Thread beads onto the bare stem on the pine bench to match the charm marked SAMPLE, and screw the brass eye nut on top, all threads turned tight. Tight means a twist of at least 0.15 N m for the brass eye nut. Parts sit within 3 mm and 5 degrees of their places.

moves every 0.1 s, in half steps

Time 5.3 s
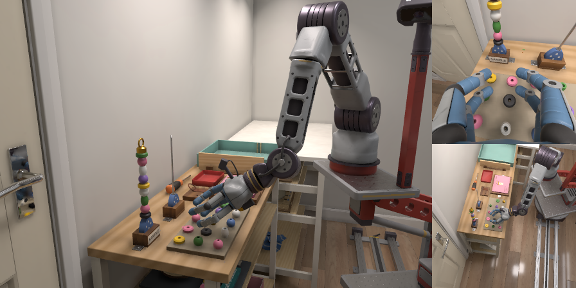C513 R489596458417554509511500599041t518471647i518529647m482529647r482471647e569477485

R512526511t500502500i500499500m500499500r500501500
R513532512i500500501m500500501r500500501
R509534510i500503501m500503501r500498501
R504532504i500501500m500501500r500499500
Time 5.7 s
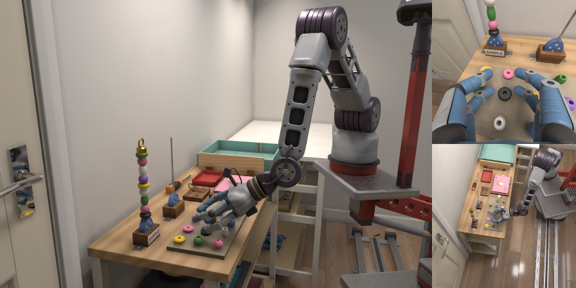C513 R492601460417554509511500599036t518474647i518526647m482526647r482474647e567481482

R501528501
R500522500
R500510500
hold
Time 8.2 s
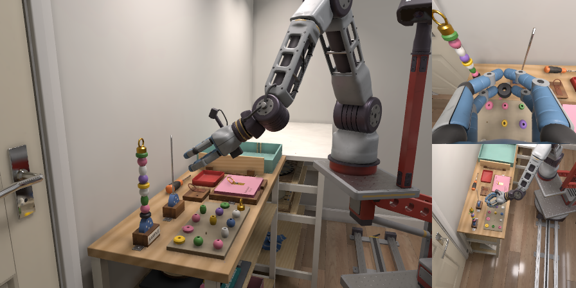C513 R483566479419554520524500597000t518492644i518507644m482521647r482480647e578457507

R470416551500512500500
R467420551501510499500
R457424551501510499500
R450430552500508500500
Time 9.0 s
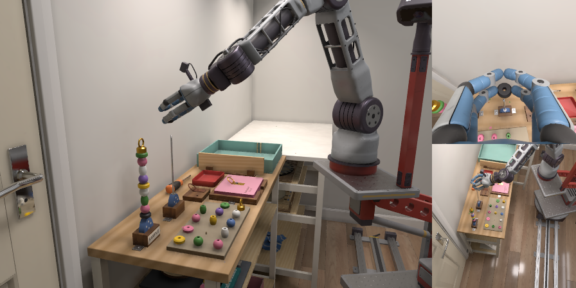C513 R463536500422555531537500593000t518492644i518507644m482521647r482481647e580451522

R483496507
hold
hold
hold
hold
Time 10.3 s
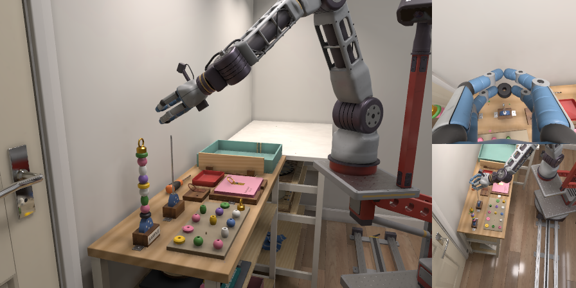C513 R462538501422554531537500593000t518492644i518507644m482521647r482481647e579451521

R524540484
R518540490
R507536496
R501540499
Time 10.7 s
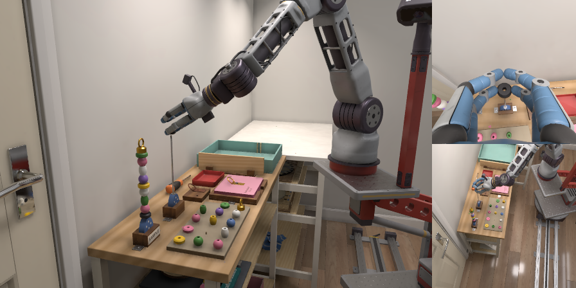C513 R466546498422554531537500593000t518492644i518507644m482521647r482481647e577453519

R500548500
R500564500
R500584500
R500592500
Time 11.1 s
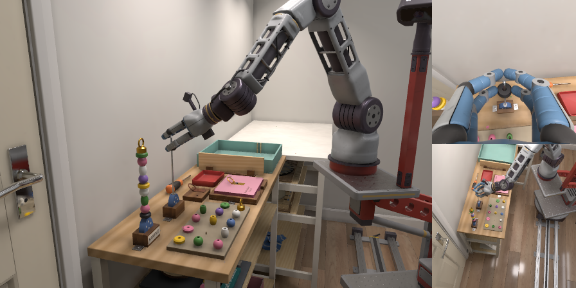C513 R466560498422554531537500593000t518492644i518507644m482521647r482481647e570458514

R500594500
R500596500
R500594500
R500580500
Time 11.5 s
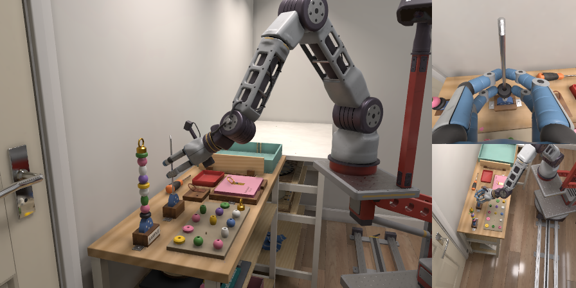C513 R466580498422554531537500593000t518492644i518507644m482521647r482481647e560468508

R500566500
R500546500
R500528500
R501512499t500495501i500505501m500493498r500507498
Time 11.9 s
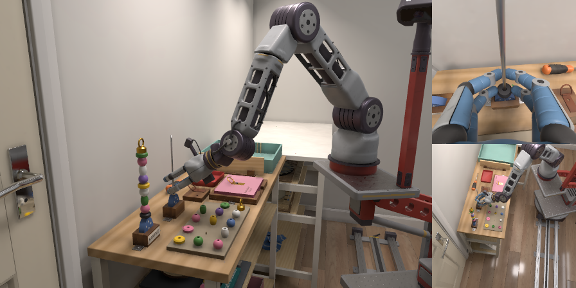C513 R466591498422554531537500593000t518492644i518507644m482521647r482481647e555475505

Rt500487502i500514502m500501499r500498499
Rt500482502i500519502m500507499r500492499
Rt500485501i500516502m500507499r500492499
Rm500506500r500493500
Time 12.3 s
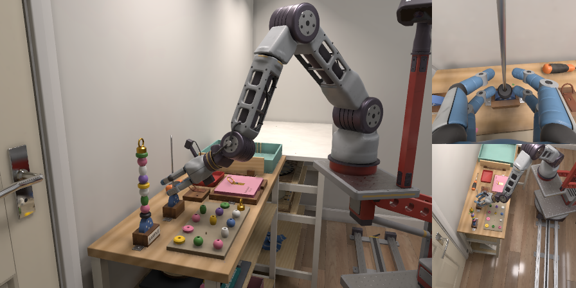C513 R466591498422554531537500593033t518475646i518524646m482526646r482475646e554475504

Rt500497500r500497500
Rm500501500
R510500496
R525500492
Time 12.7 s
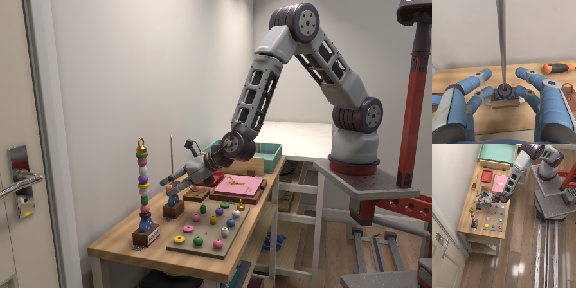C513 R467591498422554531537500593040t518472646i518528647m482528646r482472646e555475504

R545500481
R558500469500504500500t500501500i500498500m500499500r500501500
R558502451500514500500i500499500
R550506439500524500500t500504499i500493498m500494499r500506499
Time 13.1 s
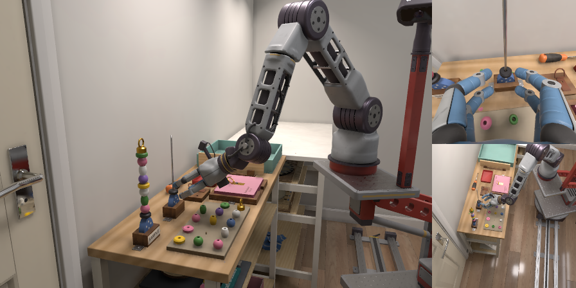C513 R476591493423554532539500592039t518472646i518527647m482528646r482472646e560474498

R539508436500528500500t500501500i500499500m500499500r500501500
R528506441500528500500
R517506456499522499500t500503499i500496499m500496499r500504499
R510504472499514499500t500501500i500500501m500500501r500500501
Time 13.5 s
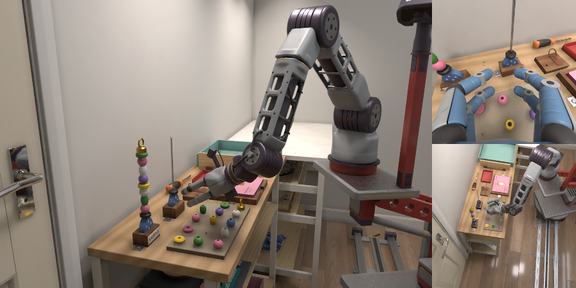C513 R484592480431554548557500582034t518474646i518524646m482525646r482475646e564479487

R505502488t500501500i500498500m500498500r500502500
Rt500504500i500494499m500494499r500506499
Rt500500501i500499500m500499500r500501500
R500500500i500502501m500502501r500498501
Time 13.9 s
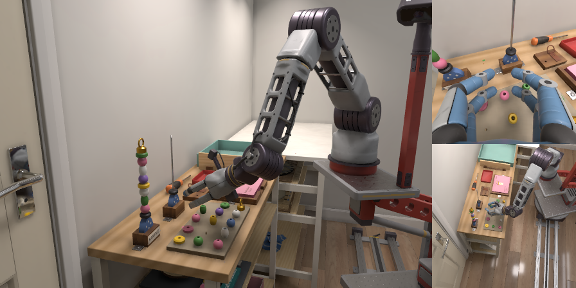C513 R485593478432555549559500581027t518478646i518520646m482521646r482479646e564480486

R500502500
R499514501t500499500i500503500
R497528503
R497540503
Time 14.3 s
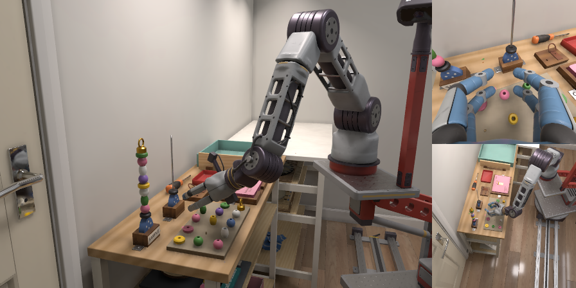C513 R485596479432555549559500581033t518475647i518524647m482525647r482476647e563482485

R496544501
R497542500
R499532501t500502500i500499500m500497500r500502500
R501518501t500506500i500495500m500494500r500506500
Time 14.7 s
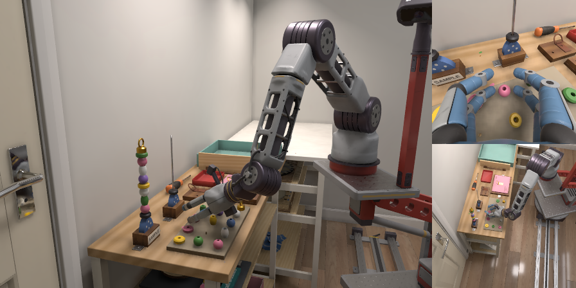C513 R484603479432555549559500581033t518475647i518524646m482525647r482475647e560488482

R500506500501500501500t500509500i500492500m500491500r500509500
Rt500510500i500489500m500494500r500511500
R500500500t500505500i500495500m500494500r500506500
Rt500504500i500495500m500499499r500500499
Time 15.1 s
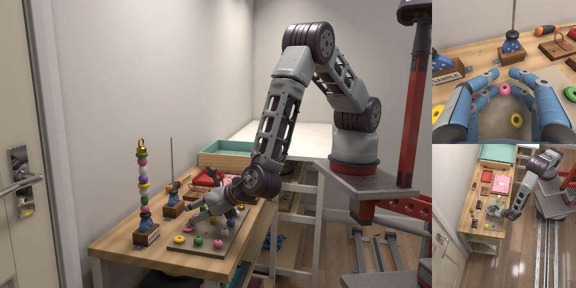C513 R484605479432554550559500581014t518485647i518516647m482519648r482482648e559489482

Rt500502499i500498499m500493498r500506498
Rt500505498i500493497m500488496r500512496
R500498500499500499500t500508496i500489495m500484494r500517494
R500486500m500484494r500517494
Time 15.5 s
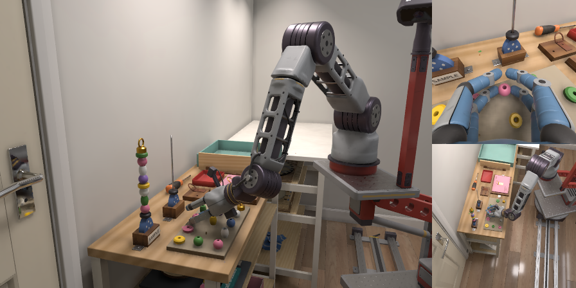C513 R484605479432554550559500581001t518491645i518509644m482518647r482483647e559489482

R500470500
R498450504t500499501i500501501m500488496r500512496
R498434510500496500500t500496502i500505502m500493498r500507498
R493416517500492500500
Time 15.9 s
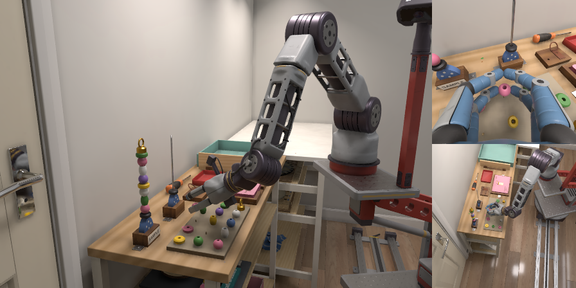C513 R484595480432555549558500581000t518492645i518508644m482518647r482483647e563481486

R493406522500490500500t500501500i500499500m500488496r500512496
R492402524500488500500t500505498i500493497m500484494r500516494
R490402525500488500500
R490402528500488500500t500503498
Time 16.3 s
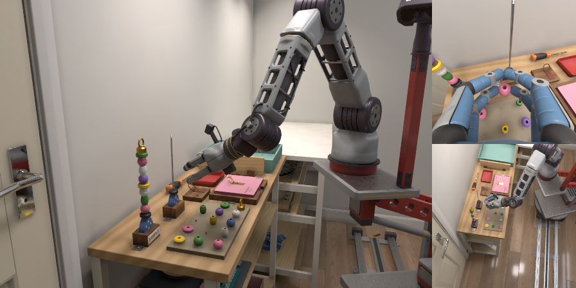C513 R482574484428555542551500586000t518493644i518506643m482518647r482483647e570466498

R490402528501488501500t500499500i500501500m500488496r500512496
R484402527501488501500t500496501i500505502m500493498r500507497
R478404530500488500500
R470408532500488500500t500501500i500499500m500488496r500512496
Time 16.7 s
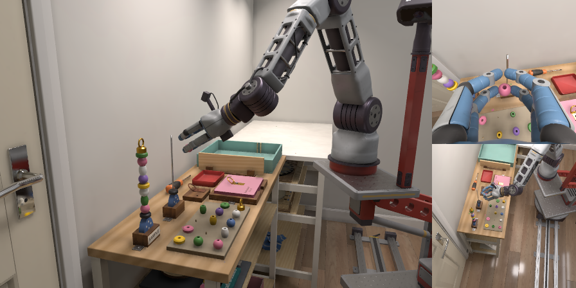C513 R479556489424554537544500590002t518491645i518508644m482518647r482483647e579454512

R461414535500490500500t500505498i500493497m500484494r500516494
R448428535500492500500
R441444533500494500500r500516494
R449468527t500499500i500501500m500488496r500512496
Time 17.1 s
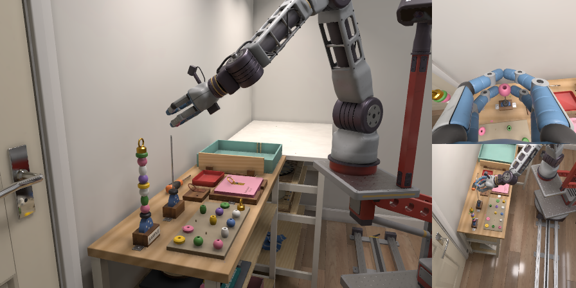C513 R468538497422555531537500593000t518493644i518506643m482518647r482483647e582450521

R466484516t500496502i500505502m500493498r500507498
R483496507
Rt500501500i500499500m500488496r500512496
Rt500505498i500493497m500484494r500516494
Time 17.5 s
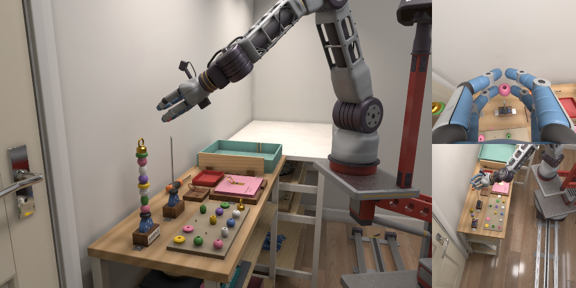C513 R463536500422555531537500593004t518490645i518510645m482518647r482483647e580450522

hold
R501502499t500503498
R504512496t500499500i500501501m500488496r500512496
R507524493t500496501i500505502m500493498r500507498
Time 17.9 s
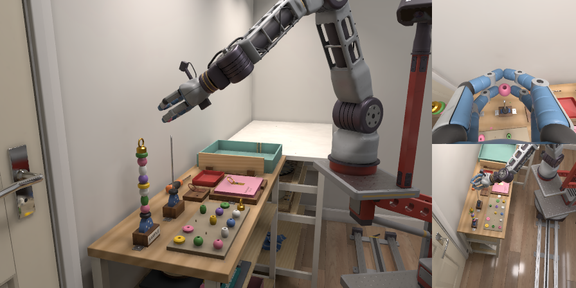C513 R464537499422555530537500593000t518492644i518506643m482518647r482483647e580451521

R510536494i500505502
R510542494t500501500i500500499m500488496r500512496
R507540496t500505498i500493497m500484494r500516494
R501540499i500493497
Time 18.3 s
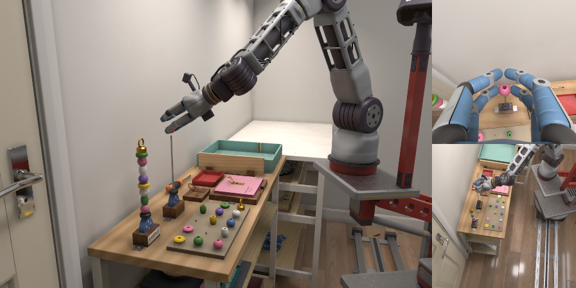C513 R466545498422555531537500593000t518492644i518507643m482518647r482483647e578452519

R500552500
R500570500t500499500i500501500m500488496r500512495
R500586500t500497502i500505503m500493498r500507498
R499596499i500505502
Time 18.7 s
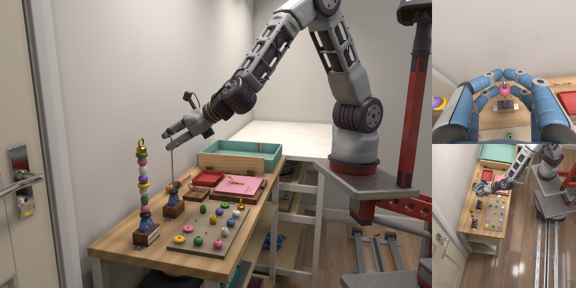C513 R466559498422555531537500593000t518491644i518507643m482518647r482483647e571458515

R500600500t500501500i500499500m500488496r500512496
R500598500t500505498i500493497m500484494r500516494
R500588500i500493497
R500574500
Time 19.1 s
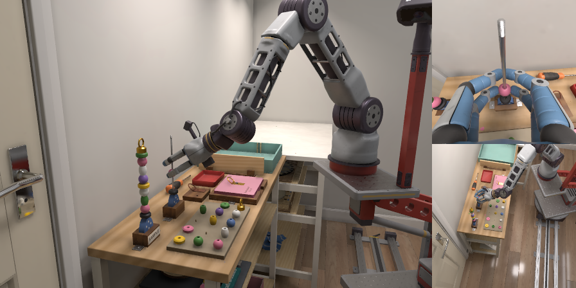C513 R466580498422555531537500593000t518493644i518506643m482518647r482484647e560468508

R500550500t500499500i500501500m500488496r500512496
R500530500t500496501i500505502m500493498r500507498
R500514500t500493501i500509502m500497498r500503498
R500504500501500501500t500488502i500514503m500503499r500496499
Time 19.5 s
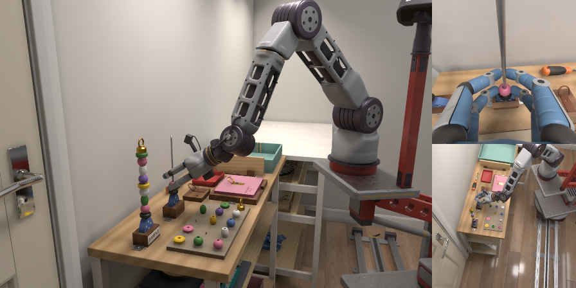C513 R466588498422555531537500593005t518489645i518510645m482519647r482483647e556473506

Rt500486501i500515502m500507499r500492499
Rt500489501i500512501m500507500r500491500
hold
Rr500497500
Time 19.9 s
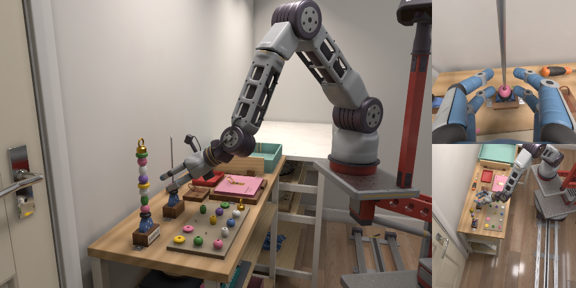C513 R466587498422554531537500593034t518475647i518525646m482525646r482475647e556473505

R501500499
R513500494
R529502488
R552502480500502500500
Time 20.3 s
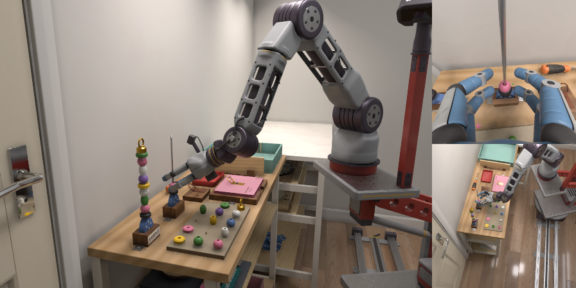C513 R469588497422554531537500593036t518474647i518526646m482526646r482474647e558472504

R568504477500506500500t500502500i500499500m500498500r500502500
R566508478500516500500t500501500m500499500
R556514485499526499500t500505499i500493499m500493499r500507499
R547518490499532499500t500501500i500499500m500499500r500501500
